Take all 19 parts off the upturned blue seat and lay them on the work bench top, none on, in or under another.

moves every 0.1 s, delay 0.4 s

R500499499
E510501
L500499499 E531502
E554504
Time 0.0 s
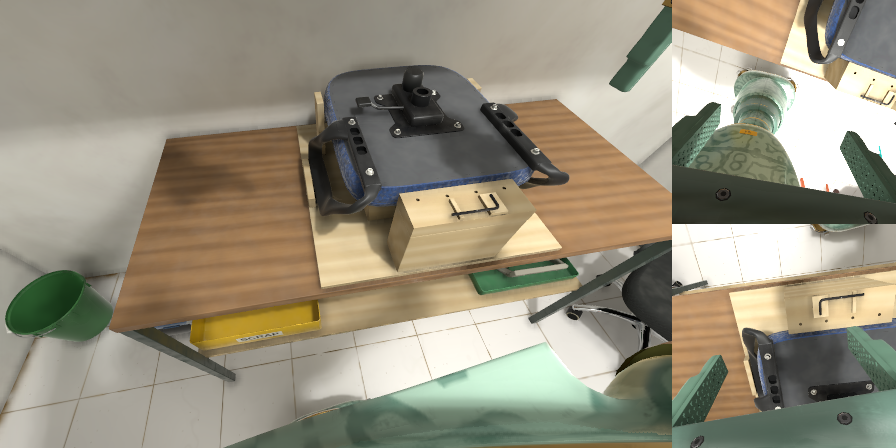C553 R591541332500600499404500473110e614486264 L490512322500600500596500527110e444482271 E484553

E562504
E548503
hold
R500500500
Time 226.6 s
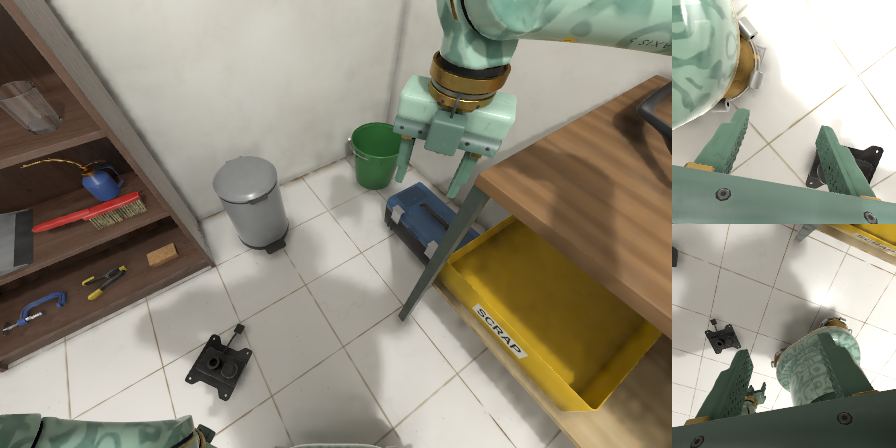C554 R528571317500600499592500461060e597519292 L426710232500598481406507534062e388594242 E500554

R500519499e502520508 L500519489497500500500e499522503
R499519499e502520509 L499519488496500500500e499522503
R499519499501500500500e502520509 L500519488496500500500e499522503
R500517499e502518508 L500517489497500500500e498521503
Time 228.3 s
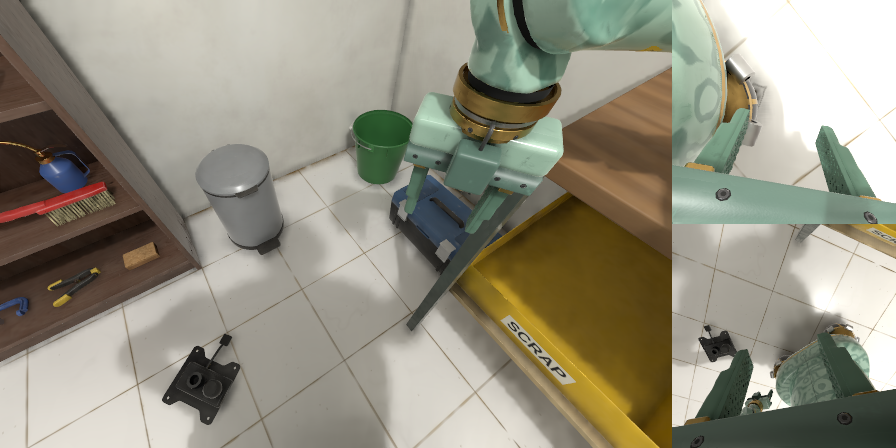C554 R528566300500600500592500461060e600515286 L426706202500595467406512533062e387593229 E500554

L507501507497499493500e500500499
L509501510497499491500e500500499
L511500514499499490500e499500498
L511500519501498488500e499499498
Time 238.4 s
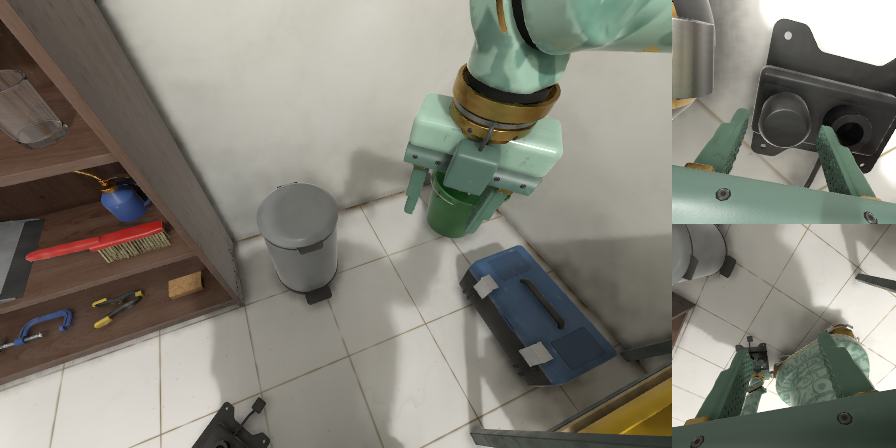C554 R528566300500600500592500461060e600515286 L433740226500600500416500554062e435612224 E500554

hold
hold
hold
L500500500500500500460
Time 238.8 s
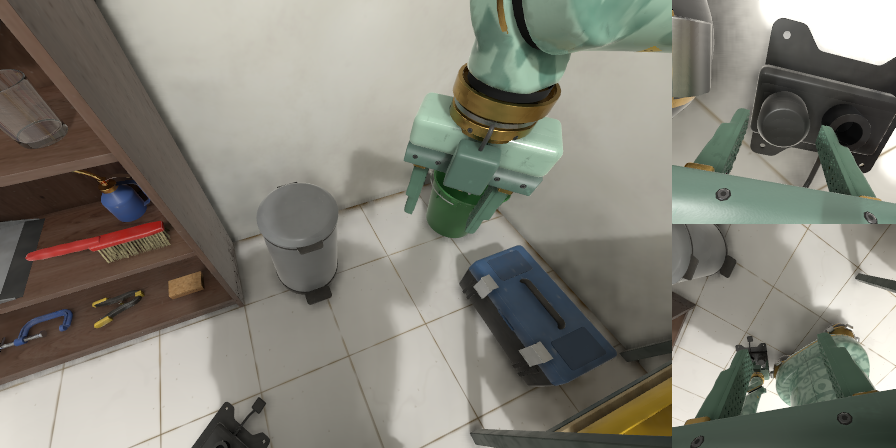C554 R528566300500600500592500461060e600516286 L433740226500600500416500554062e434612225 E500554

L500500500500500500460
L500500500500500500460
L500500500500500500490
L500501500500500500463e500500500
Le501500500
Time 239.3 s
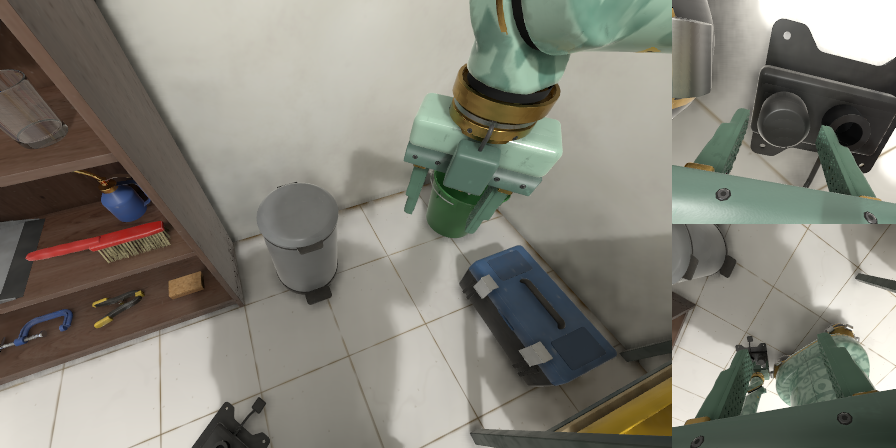C554 R528566300500600500592500461060e600516286 L432740226500600500416500554048e434612224 E500554

hold
hold
R499499500
L506501496
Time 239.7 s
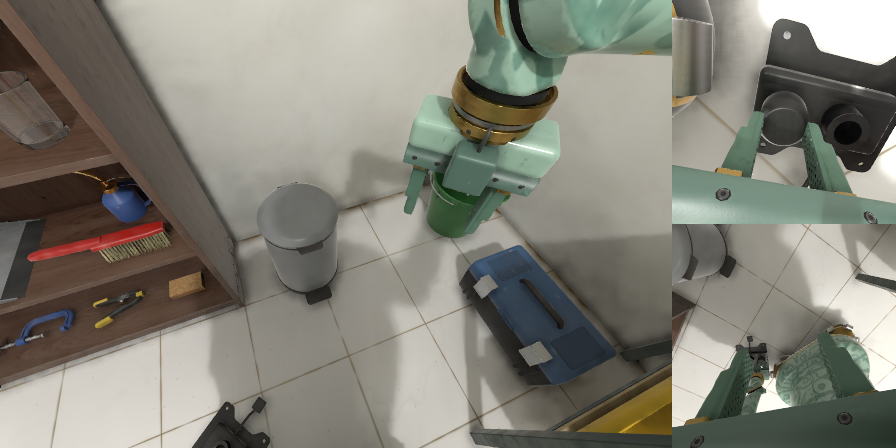C554 R528567301500600500592500461060e599516286 L432740227500600500416500554033e433613225 E500554

L506500493499500499500
L506497495500500498500
R499500500 L500500500500500500500
hold
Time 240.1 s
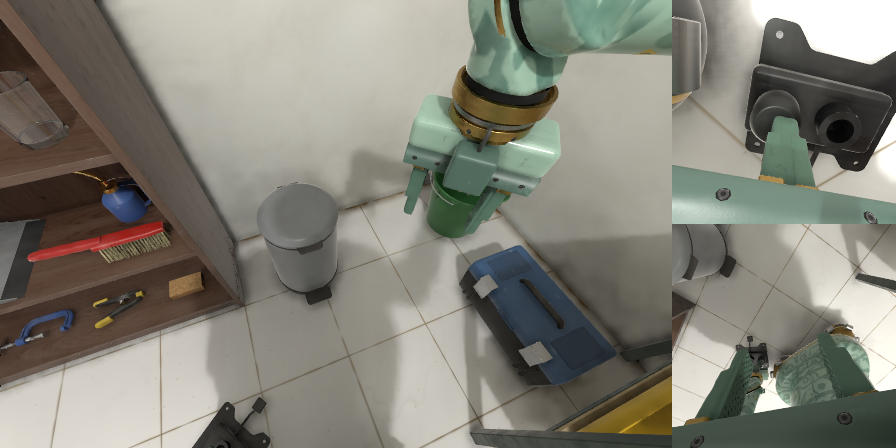C554 R528567300500600500592500461060e599516286 L430740227499600500416499554000e430612226 E500554

hold
hold
hold
L501497491499500500500e486498494
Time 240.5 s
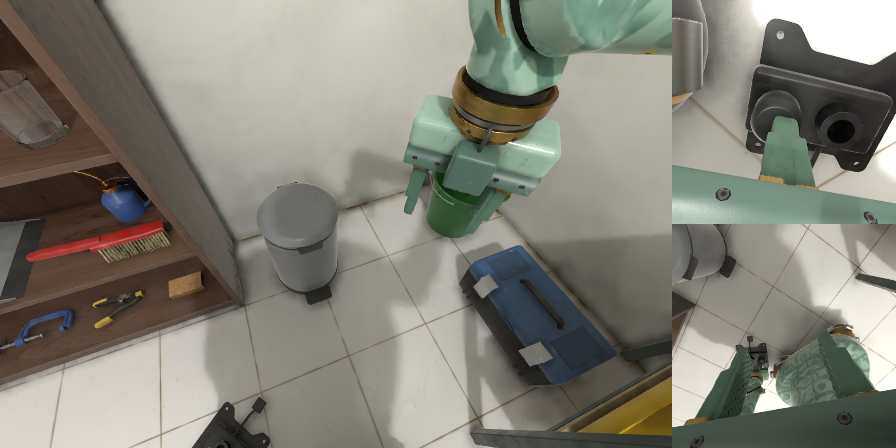C554 R528567300500600500592500461060e600516286 L431739227499600500416500555000e429612226 E500554

L501491496500500500500e466495490
L499485507e460491491
L498483507501500500510
L499485502501500500509
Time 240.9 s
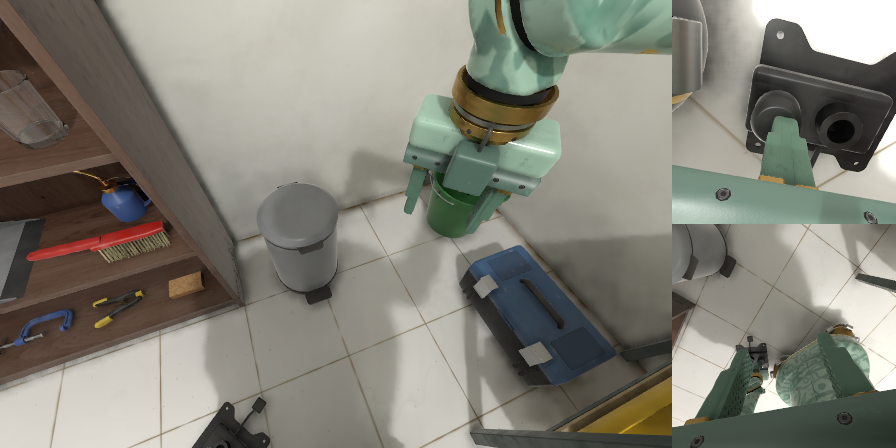C554 R528567300500600500592500461060e600516286 L431739226499600499416500555000e429612226 E500554

L499485500500500499518
L498478498
L497469498500500500535
L497465499
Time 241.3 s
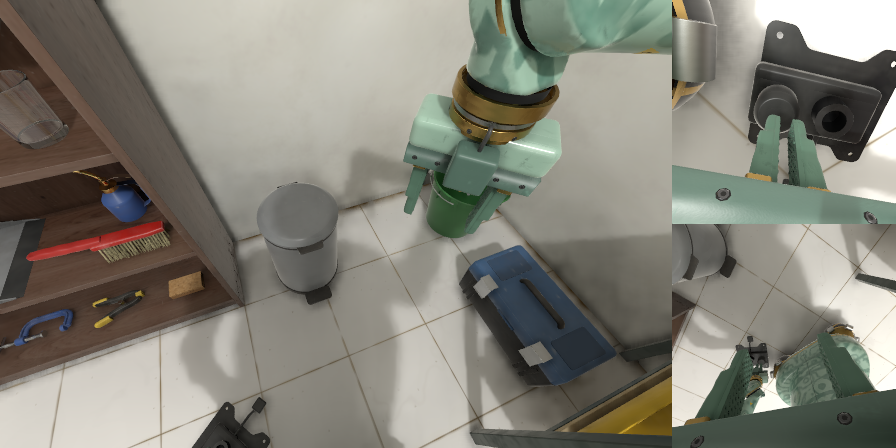C554 R528567300500600500592500461060e600516286 L431733227499600500416499555010e414609223 E500554

L498467499500500499507
L499476498
L499485499
L499492499
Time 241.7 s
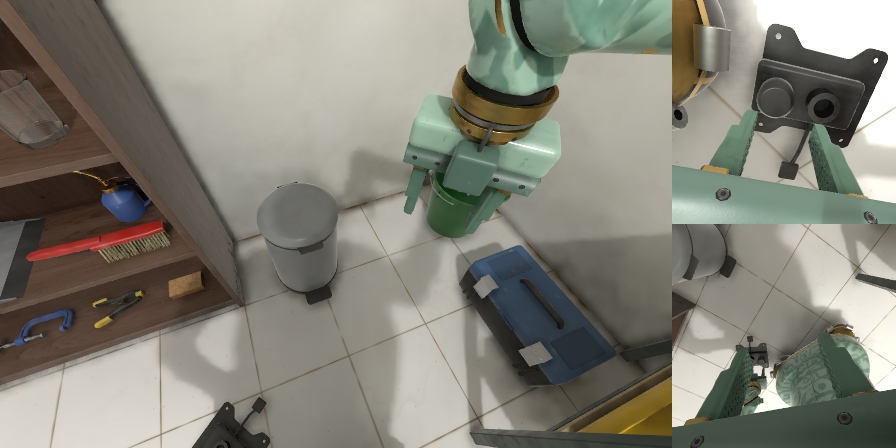C554 R528567300500600500592500461060e600516286 L430722227499600500416499555049e400603220 E500554

hold
hold
hold
hold
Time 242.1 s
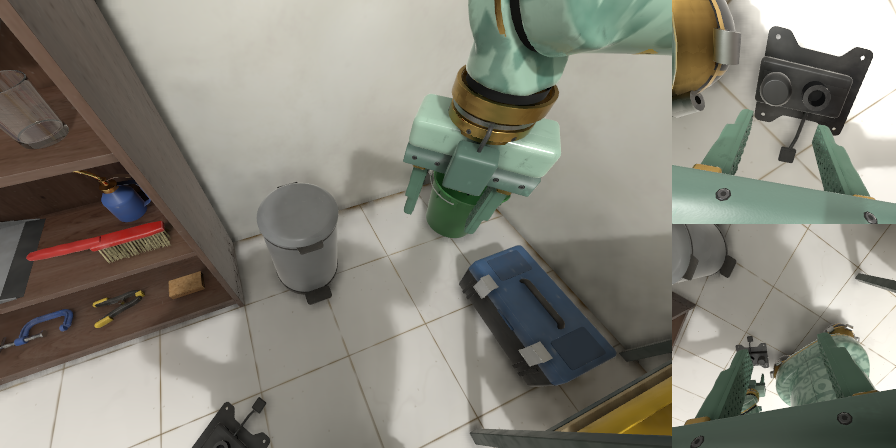C554 R528567300500600500592500461060e600516286 L429712226500600500416500555056e391597219 E500554

hold
R500497499 L500498500
R500493499e500494497 L500495501501500500500e501495499
R500489499e499490495 L500491501e502491499
R500486499501500500500e499487494 L500487500e502487499
R500484499e499484493 L500484501e501485499
R501480499e499480492 L500480501e500481499
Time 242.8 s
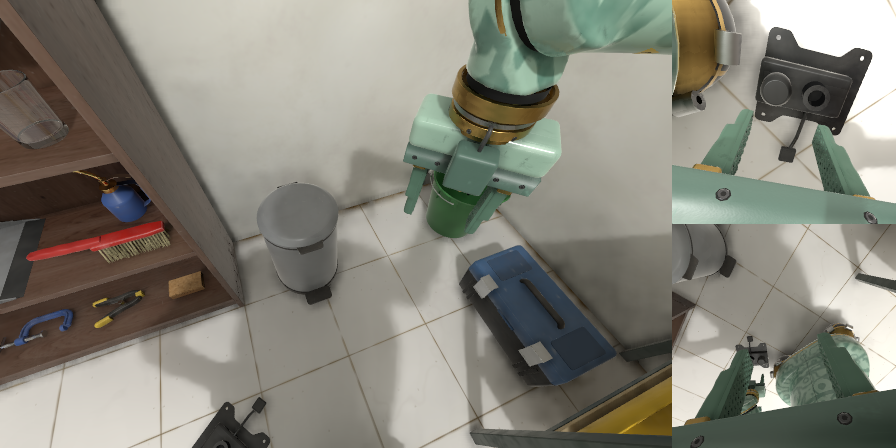C554 R528566300500600500592500461060e600515286 L429712226500600500416500555056e390596219 E500554

R501476499e498478491 L500477500e499479499
R500474499e498477491 L500474500e498477499
R500474499e497476491 L500475500e498477499
R500477499e498479492 L500478500501500500500e500479499
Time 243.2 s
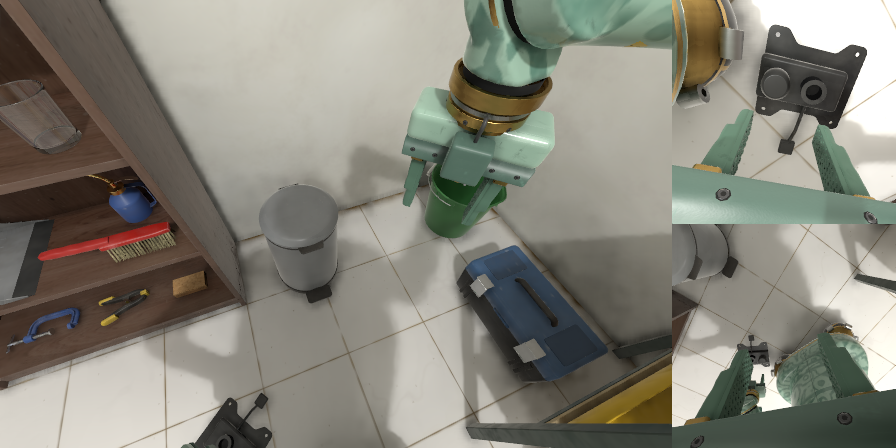C554 R528567304500600500592500461060e599516287 L429712231500600501416500555056e390597222 E500554

R500480499e498481492 L501480500e502480498
R500479500501500500500e498479492 L501479500e502479498
R500478499e498479492 L500478500e501479498
R500480499e498481492 L499480500e502480498
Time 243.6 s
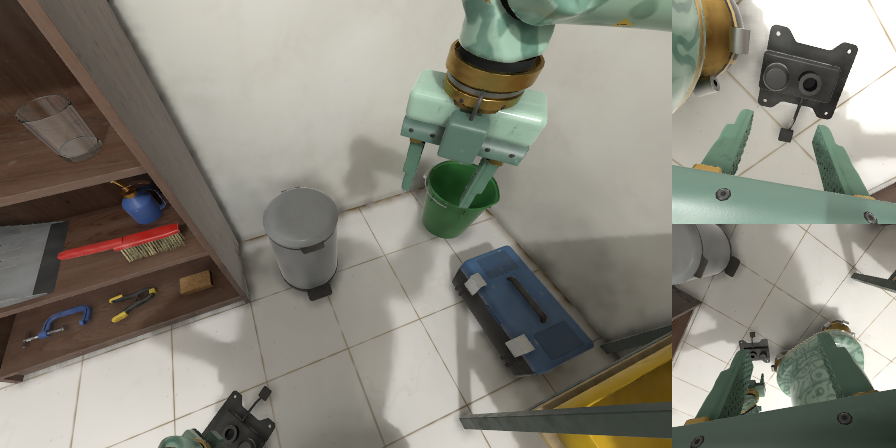C554 R528565309500600500592500461060e598515289 L429711237500600501416500555056e389597227 E500554

R501480500e497480492 L500480499e502479498
R501478500e497479492 L501479500e502479499
R500479499e497480493 L500479500e502479499
R500479499e497480493 L500479499e501479498
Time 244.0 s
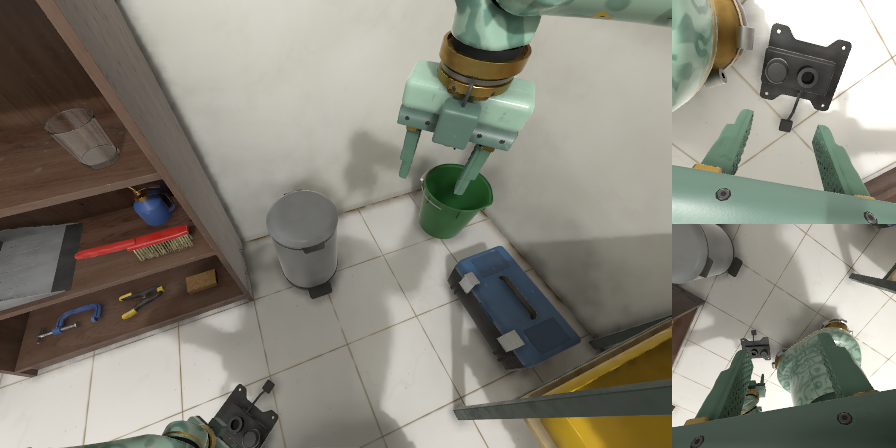C554 R528566315500600501592500461060e597516291 L429712243500600502416499555056e390597232 E500554

R500479499e497480493 L500479499e501479498
R500480499e497481493 L500480499e502479498
R500479500e497480493 L500479500e502479498
R500479500e497480493 L500479500e502479499
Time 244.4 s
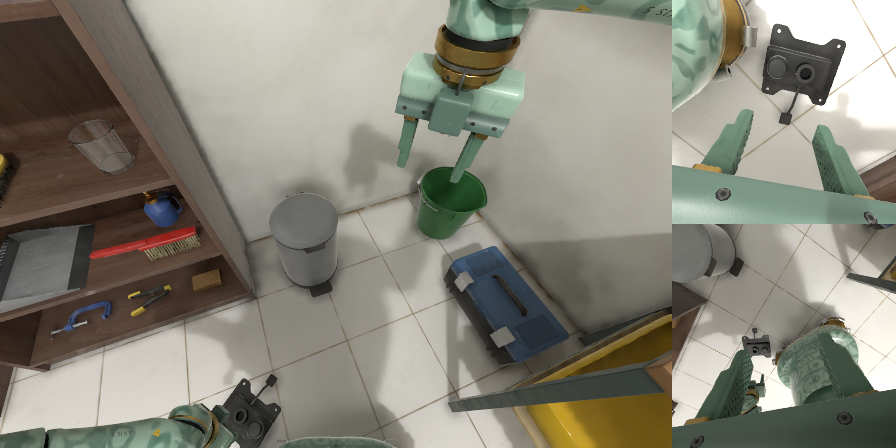C554 R528566321500600501592500461060e596517293 L429713248500600502416499555056e390598237 E500554

R500481500e497481494 L500480500e502479499
R500480500e497481494 L500479499e502479498
R500478499e497479493 L500478499e501478498
R501479499500500500500e497480494 L500479499e502479499
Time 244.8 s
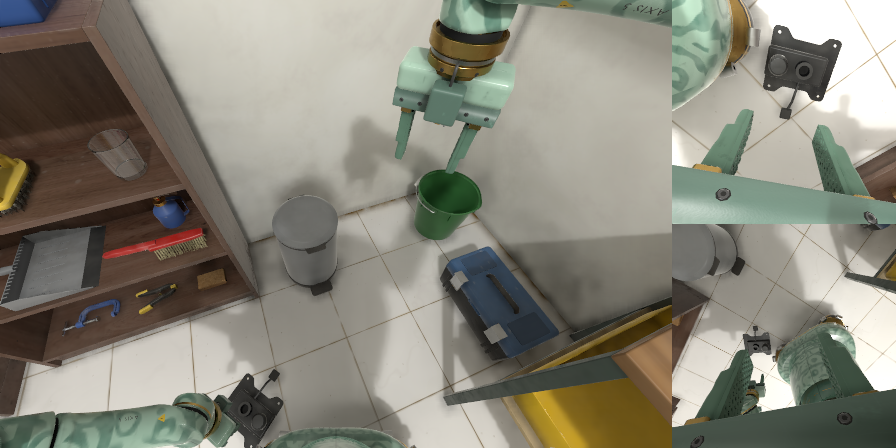C554 R528567326500600501592500461060e595517295 L429713253500600502416499555056e391598241 E500554

R501480500e497481494 L500480500e502480499
R500480501e497481495 L500480500e503480499
R500481499e497482495 L500480500e503479499
R500479499e497480494 L500478500e502478499
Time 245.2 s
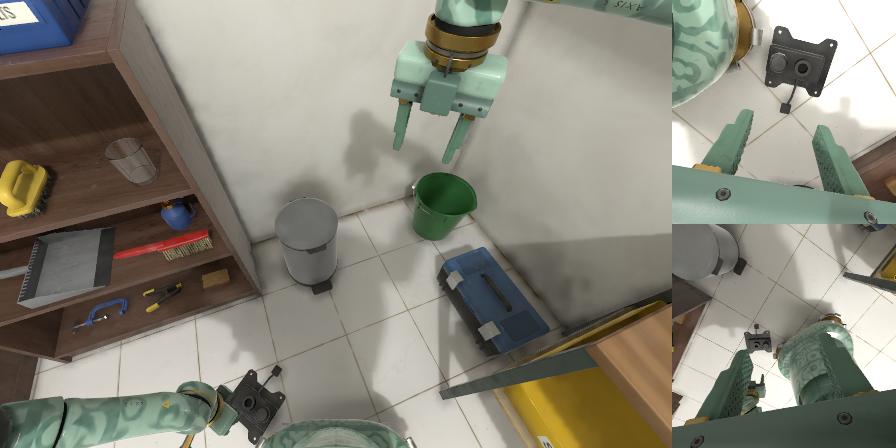C554 R528567331500600501592500461060e593518297 L429713258500600502416499555056e392598245 E500554

R500479499e496480495 L500479499499500500500e502479499
R500479500e496481495 L500480499e502479499
R500480500e497482495 L500480499e502480499
R501481500e497482496 L500480499e502480499
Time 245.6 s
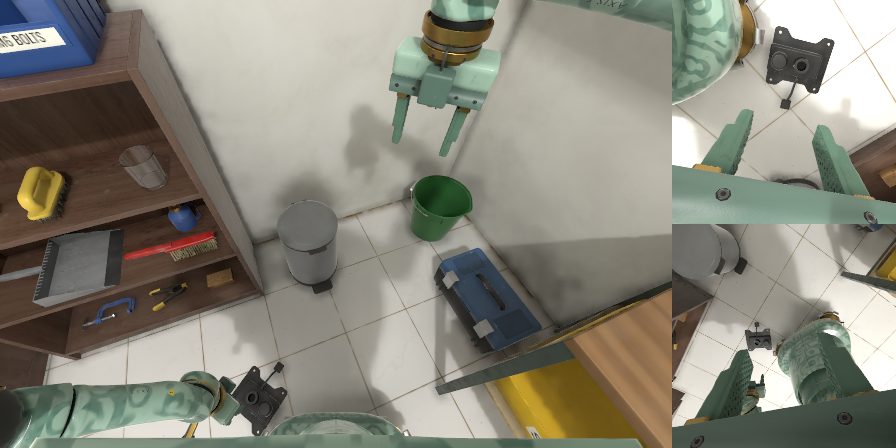C554 R528568335500600501592500461060e592519299 L429714263500600502416499555056e393598249 E500554

R500481500500500500500e497482496 L500480499e503480499
R500481500e496482496 L500480499e503479499
R500481500e496482496 L500481499e504479500
R500483500500500500500e497483496 L500483499e505481500
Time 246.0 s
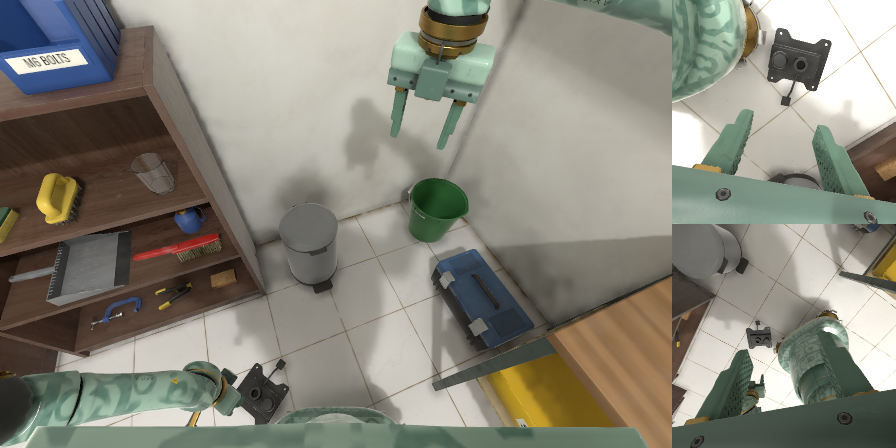C554 R528568339500600500592500461060e590520301 L429714266500600501416500555056e393597253 E500554

R500486500e497485497 L500485499e507483500
R501490500e498490498 L501489499e505487500
R500493499 L500493499e502492501
R500497500499500500500 L500496499499500500500e500497501
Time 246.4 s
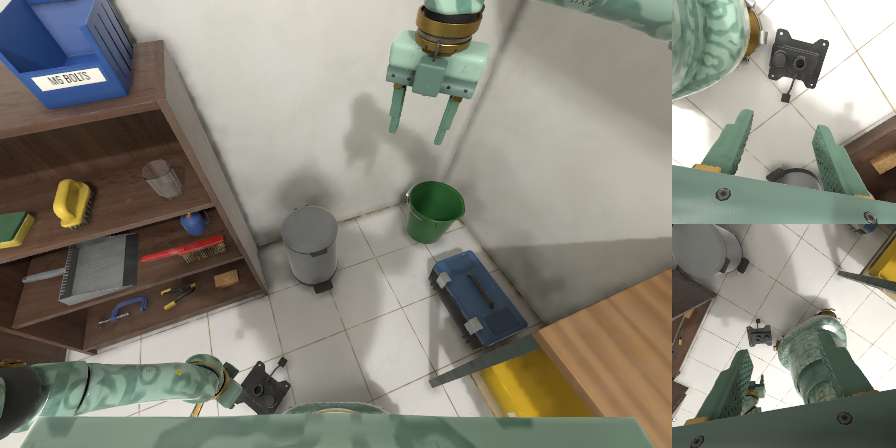C554 R528569343500600500592500461060e589521303 L429715270500600501416500555056e395598256 E500554

L500498501e499499501
R500499500500500500500
R500498499
hold
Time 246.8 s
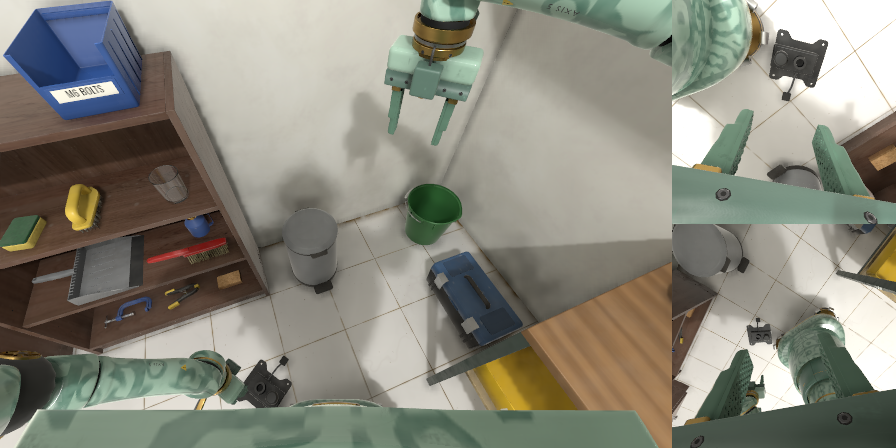C554 R528571346500600500592500461060e588523304 L429717271500600501416500555056e397598258 E500554

hold
B500500497
B500499492
B500498485
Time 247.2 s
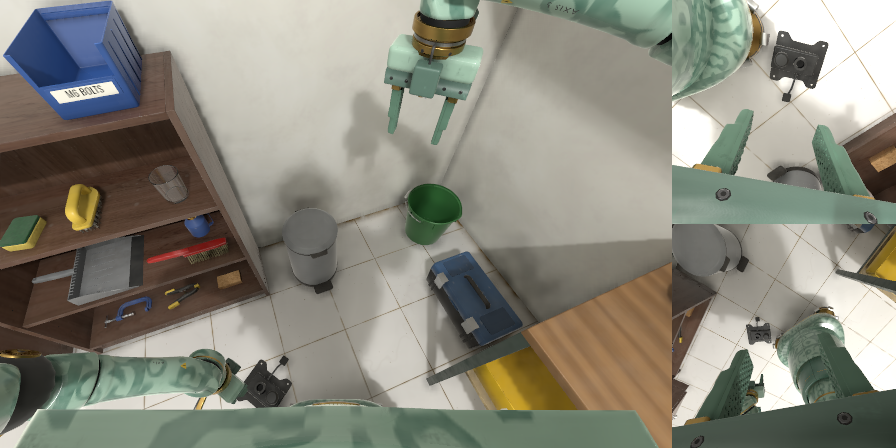C554 R528571346500600499592500461060e588523304 L429716271500600500416500555056e397598258 E500554

B500498479
B500497472
B500497466
B500496461
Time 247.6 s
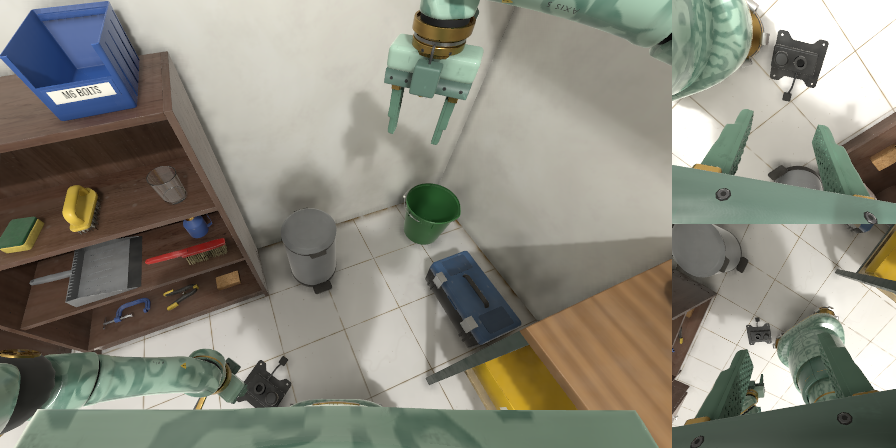C554 R529571346500600499592500461060e588523304 L429716272500600500416500555056e397598259 E500554

B500495455
B500495449
B500495444
B500494439
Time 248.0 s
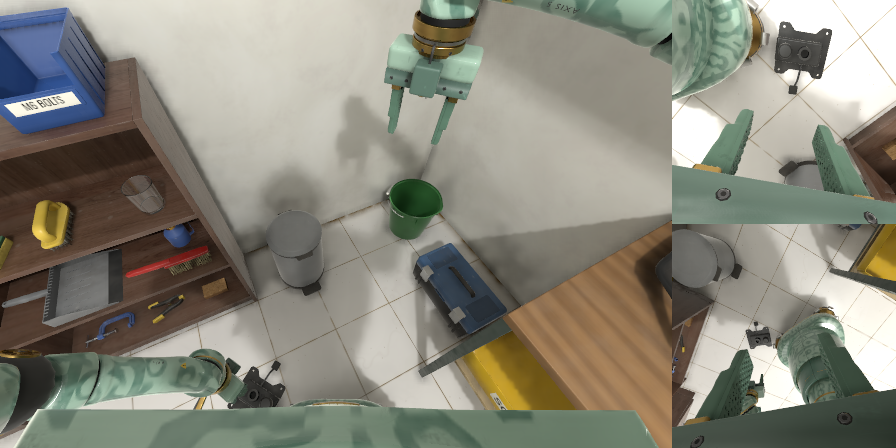C554 R528571346500600499592500461060e588523304 L429716272500600500416500555056e397598259 E500554

B500493435
B500492430
B500492428
B500492424
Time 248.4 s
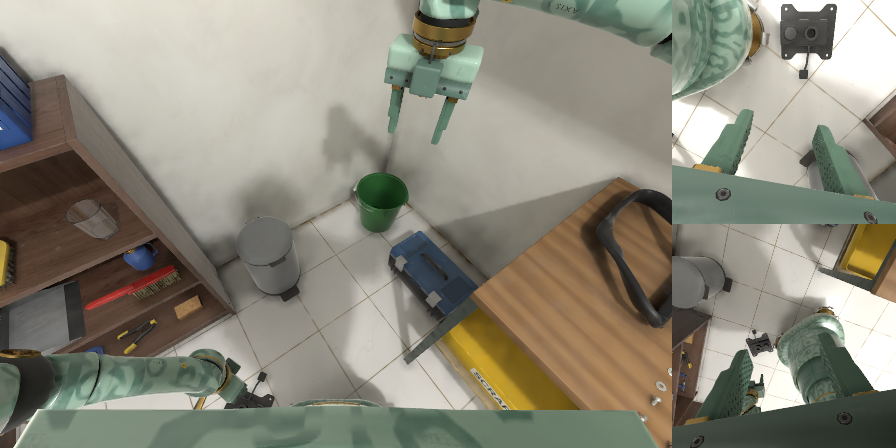C554 R528571346500600499592500461060e588523304 L429716272500600500416500555056e397598258 E500554

B500492422
B500492420
B500492419
B500492418
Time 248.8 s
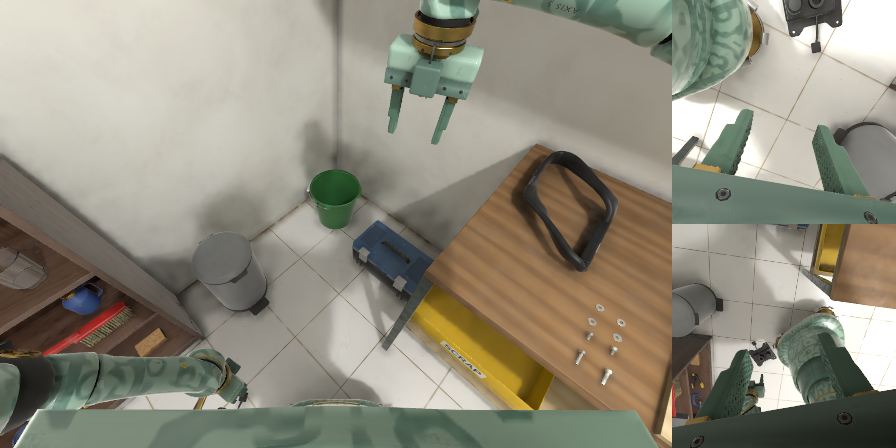C554 R528571346500600499592500461060e587523304 L429716272500600500416500555056e397598258 E500554

B500492417
B500491418
B500491418
B500492419
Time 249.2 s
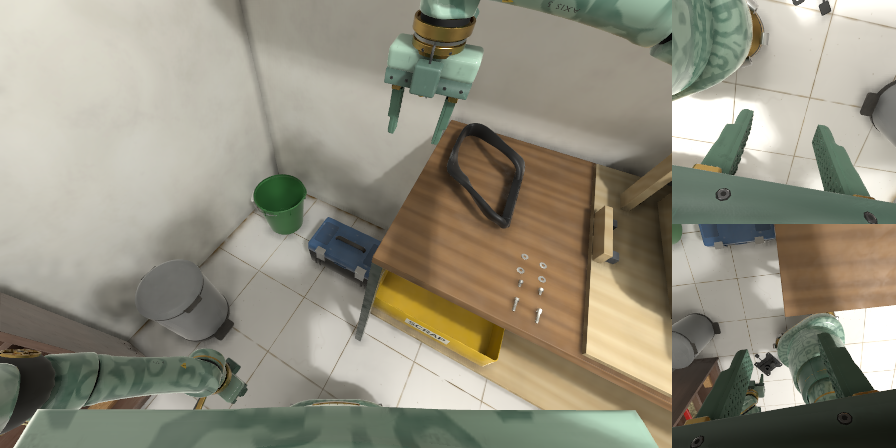C554 R528571346500600499592500461060e588523304 L429716272500600500416500555056e397598258 E500554

B500492421
B500492423
B500492426
B500493429
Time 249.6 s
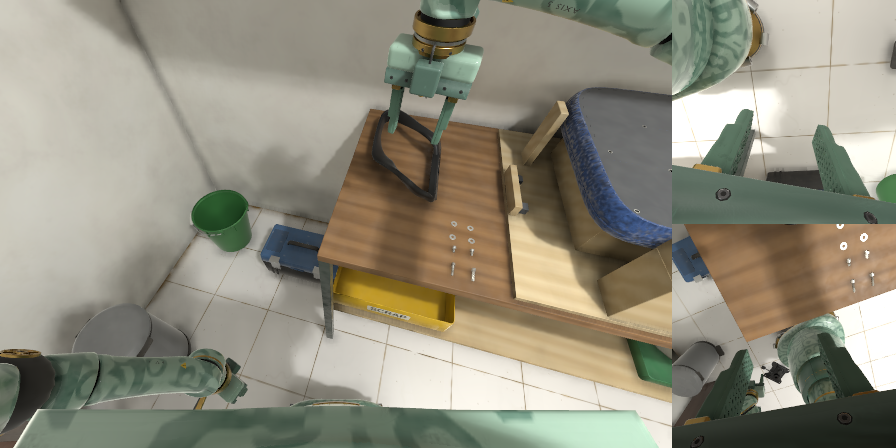C554 R528571346500600499592500461060e588523304 L429716272500600500416500555056e397598258 E500554

B500493433
B500493437
B500494442
B500495447
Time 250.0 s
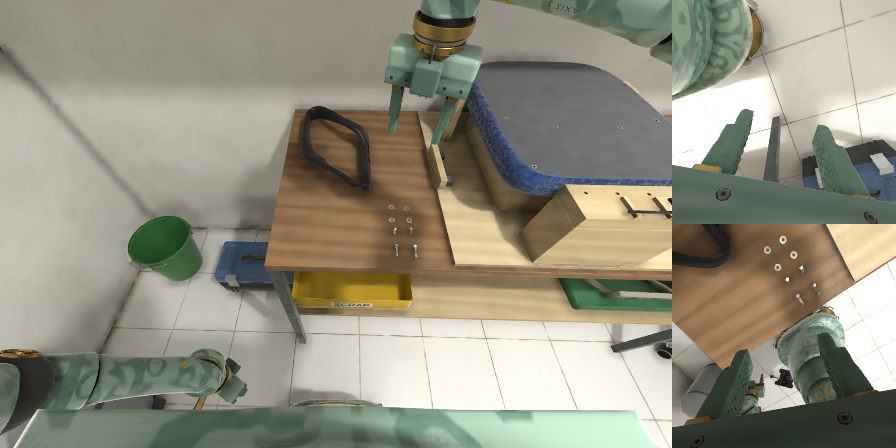C554 R528571346500600499592500461060e588523304 L429716272500600500416500555056e397598258 E500554

B500495452
B500495457
B500496464
B500497469
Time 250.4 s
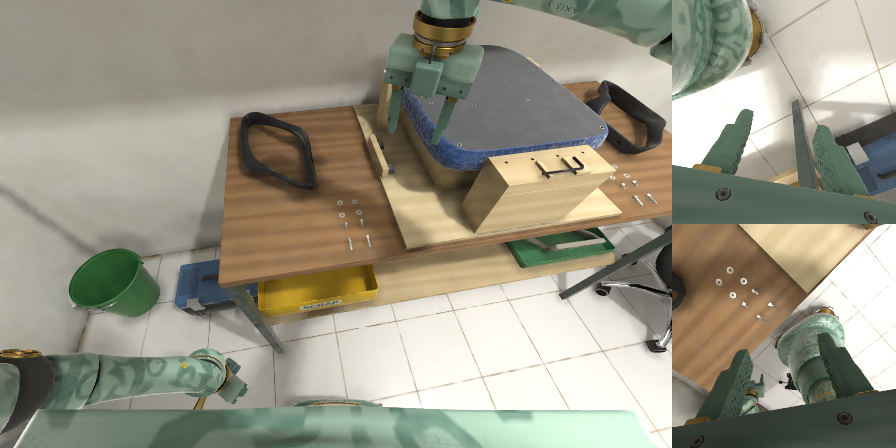C554 R528571346500600499592500461060e587523304 L429716272500600500416500555056e396598258 E500554

B500498476
B500498482
B500499489
B500500495
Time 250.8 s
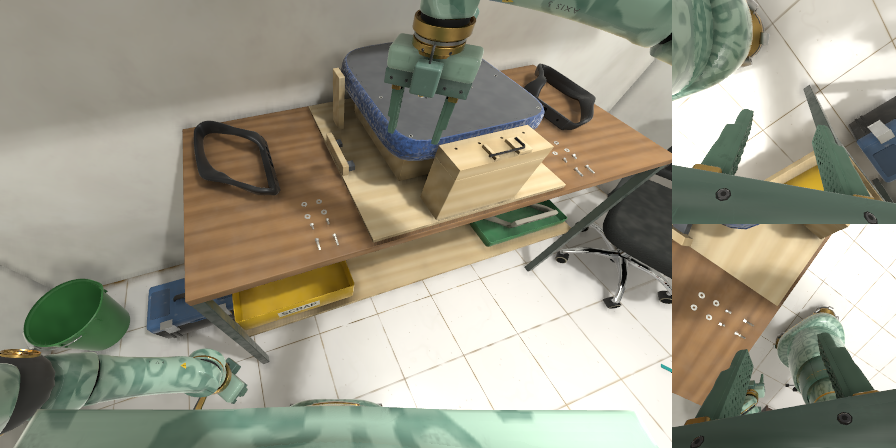C554 R528571346500600499592500461060e587523304 L429716272500600500416500555056e396598259 E500554

hold
hold
hold
hold
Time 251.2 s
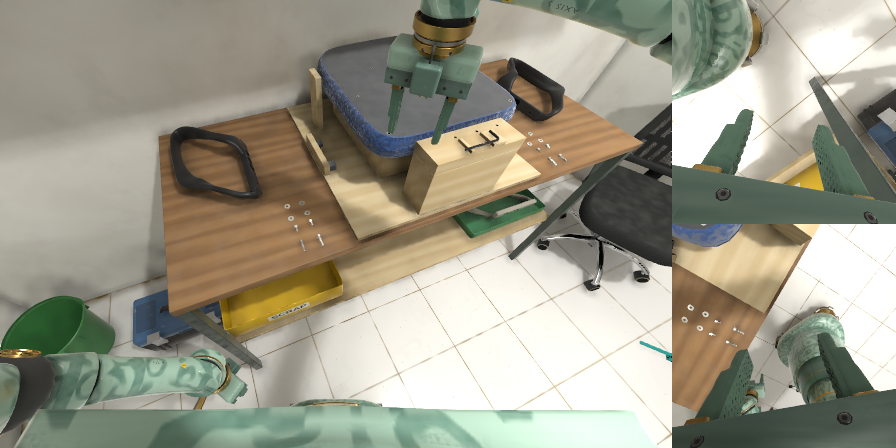C554 R528571346500600499592500461060e587523304 L429716272500600500416500555056e396598259 E500554

R504502502502502496497
R509504505504506492492
R516507510507510486500
R523510513510513481494
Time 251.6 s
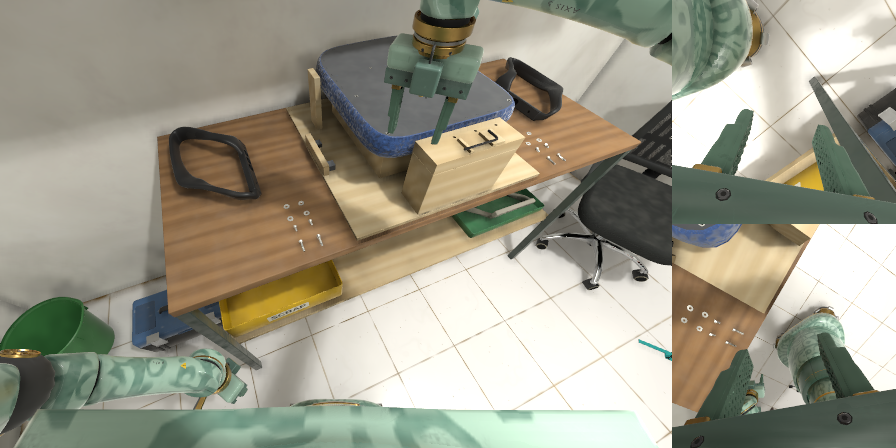C554 R528571346500600499592500461060e588523304 L429716272500600500416500555056e397598259 E500554

R526511515513515478500
R527510516515516478494
R526510516517515478500
R526510516518514478495
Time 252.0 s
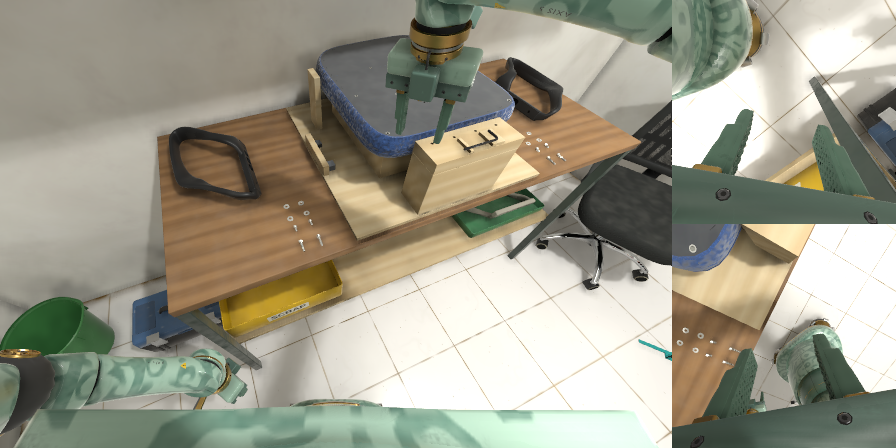C554 R532573348512599505588491453052e586521304 L429716272500600500416500555056e397598259 E500554

R525512515519513480500
R524513514519511481495
R522514513518510483500
R520515513519509484495
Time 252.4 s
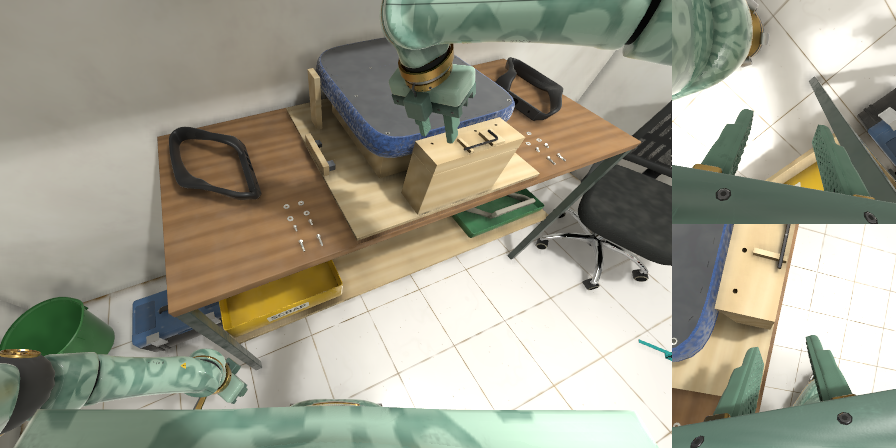C554 R544578355546587519569479431040e579518306 L429716272500600500416500555056e397598259 E500554

R519515512519507484500
R518514510517505486500e487527506
R513510507513504489500e495526503
R509508504508502493500e497519502
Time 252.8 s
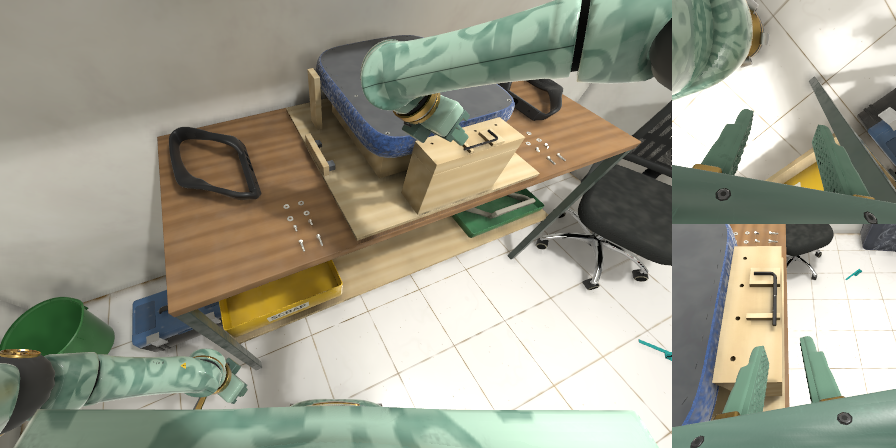C554 R555584362572563530549484414030e570520308 L429716272500600500416500555056e397598259 E500554

R504504502504501497500e499508500
Re500503500
hold
hold
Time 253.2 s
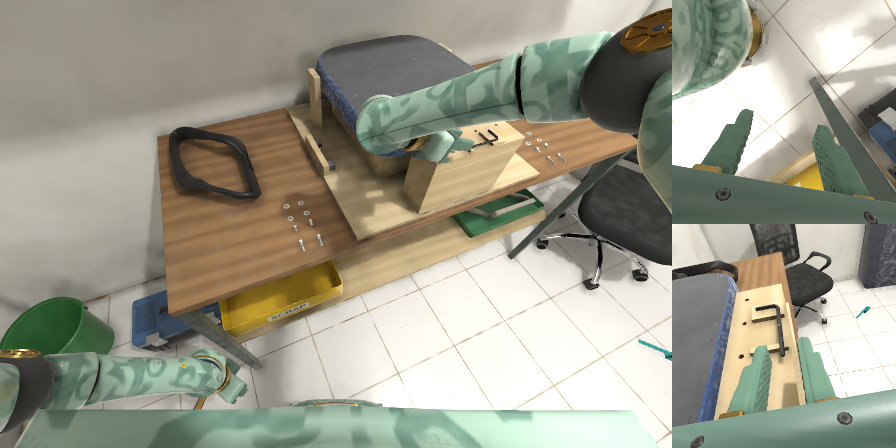C554 R562590367585538535539498408025e564530310 L429716272500600500416500555056e397598258 E500554

R501501500499500500497
R502503500499500500496
R504506501
R505509503500499499500
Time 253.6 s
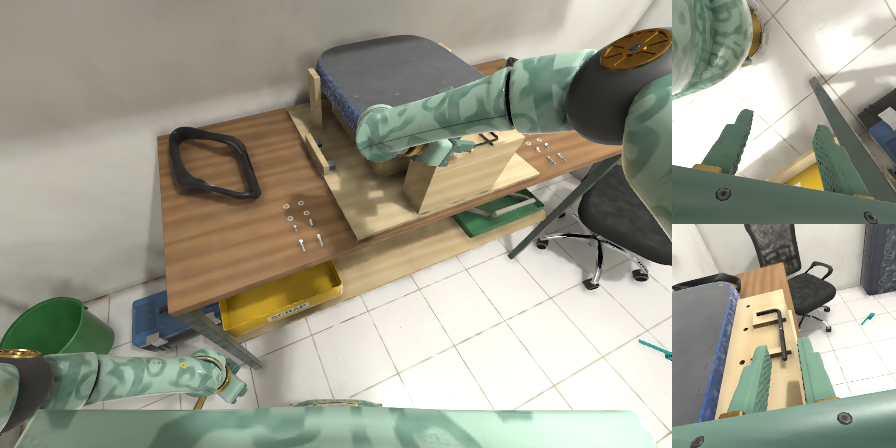C554 R563591368587534536538500408025e564533311 L429716272500600500416500555056e397598259 E500554

R505511504499499499500
R506510503499500500497e505512499
R506507503499500500500e505511499
R506505503
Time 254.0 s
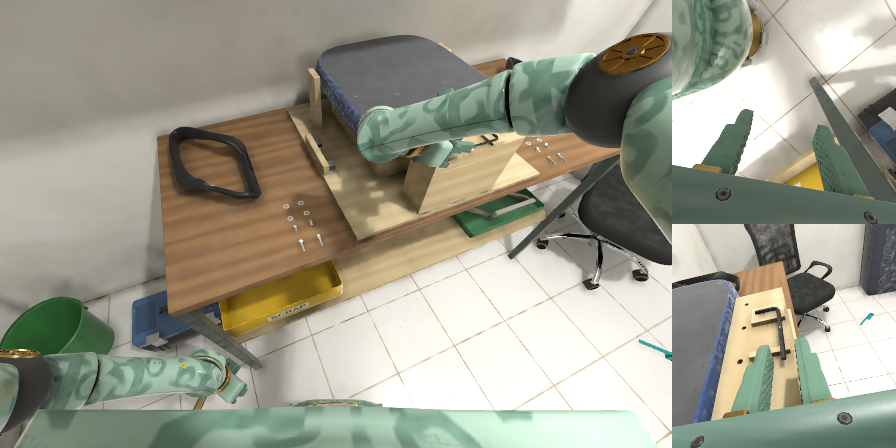C554 R564592368587535536538499408021e564534311 L429716272500600500416500555056e396598259 E500554

R505503502
R504502502
R503501501
R502500500
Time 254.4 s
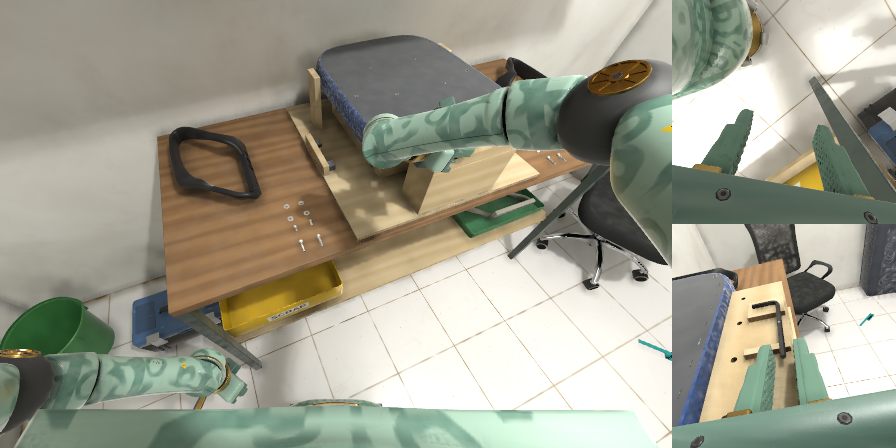C554 R566597370587535536539498408018e565539311 L429716272500600500416500555056e397598259 E500554

hold
R501500500
hold
hold
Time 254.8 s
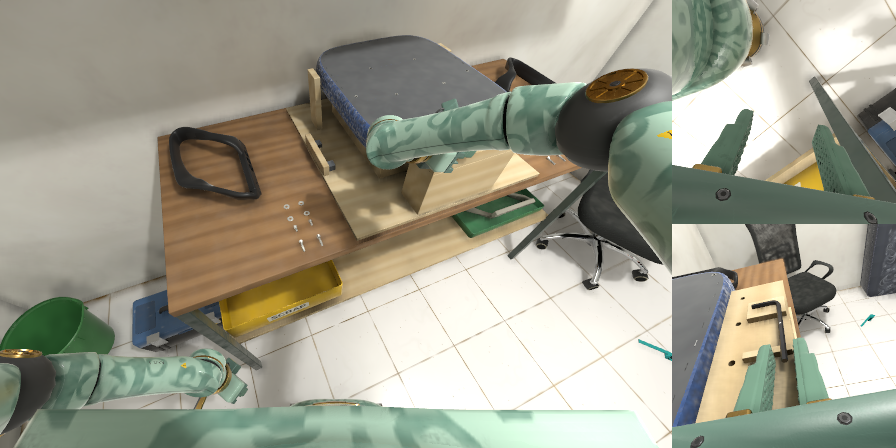C554 R568598371587534536539498408018e566540310 L429717272500600500416500555056e397598259 E500554

R500500499500500500482
hold
R500500500
hold
hold
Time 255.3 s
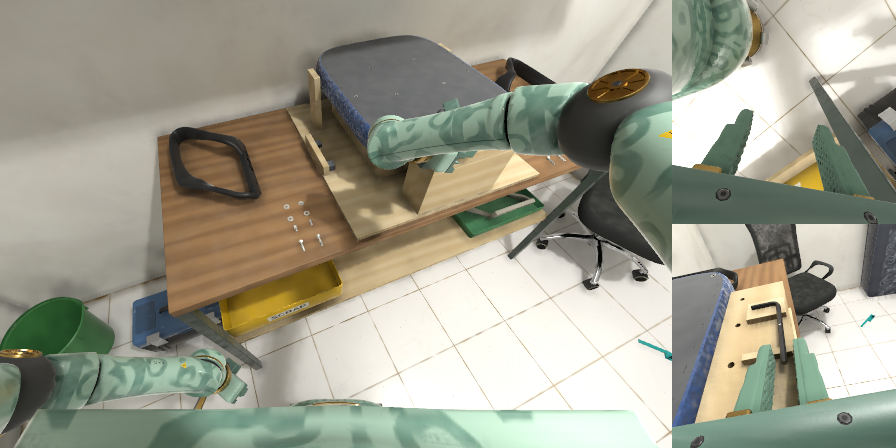C554 R568598371587534536539498408018e566540310 L429717272500600500416500555056e397598259 E500554

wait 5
R499500499
hold
R497500499
R496500498
R496500498
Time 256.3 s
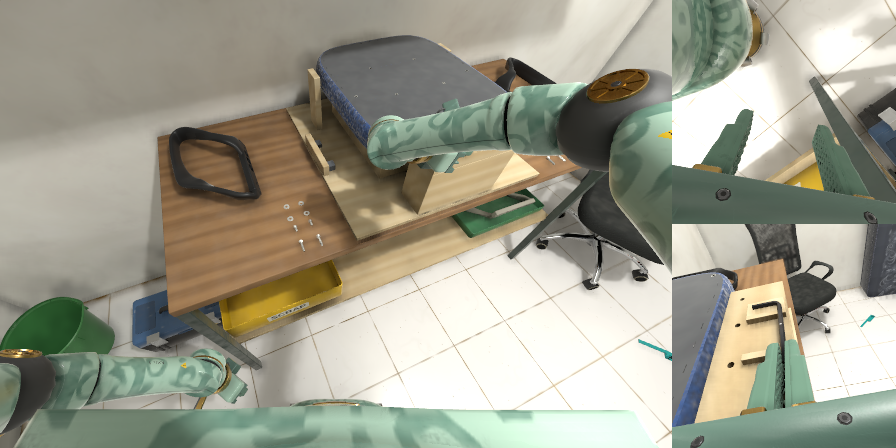C554 R568598371587534536539498408004e566541310 L429717272500600500416500555056e397598259 E500554

R496500498
R497500498
R498500499
R499500499
